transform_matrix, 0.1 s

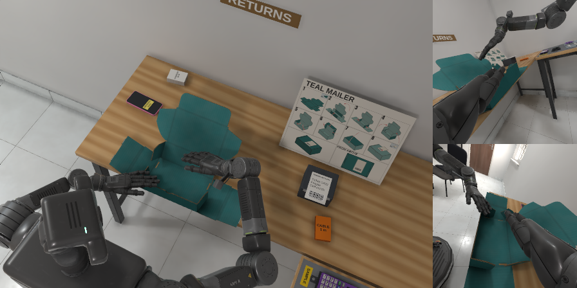R 480 -89 928, -20 17 -96, 33 94 10, 29, tips 55 104 74, 27 144 97, 4 153 103, -18 145 98, -40 122 86. L 353 110 821, 7 -61 -79, -60 61 -52, 28, tips 56 -104 74, 26 -143 97, 4 -151 106, -18 -143 101, -41 -123 83. Base. Camera -139 -363 2257, 49 19 -85, 43 -90 5
right matrix: -0.922 0.331 -0.203 0.480 0.298 0.938 0.174 -0.089 0.248 0.100 -0.964 0.928; gripper: 0.029; thumb: 0.055 0.104 0.074; index: 0.027 0.144 0.097; middle: 0.004 0.153 0.103; ring: -0.018 0.145 0.098; little: -0.040 0.122 0.086
left matrix: -0.794 -0.605 0.066 0.353 -0.512 0.606 -0.608 0.110 0.328 -0.516 -0.791 0.821; gripper: 0.028; thumb: 0.056 -0.104 0.074; index: 0.026 -0.143 0.097; middle: 0.004 -0.151 0.106; ring: -0.018 -0.143 0.101; little: -0.041 -0.123 0.083
base: 0.000 0.000 0.000

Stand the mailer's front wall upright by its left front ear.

right matrix: -0.908 0.352 -0.229 0.483 0.279 0.913 0.297 -0.095 0.313 0.206 -0.927 0.911; gripper: 0.030; thumb: 0.056 0.103 0.074; index: 0.027 0.144 0.096; middle: 0.004 0.153 0.102; ring: -0.018 0.145 0.097; little: -0.040 0.123 0.085
left matrix: -0.786 -0.616 0.052 0.351 -0.514 0.603 -0.610 0.110 0.345 -0.506 -0.791 0.818; thumb: 0.055 -0.103 0.075; middle: 0.004 -0.153 0.102; ring: -0.017 -0.145 0.097; little: -0.042 -0.118 0.089
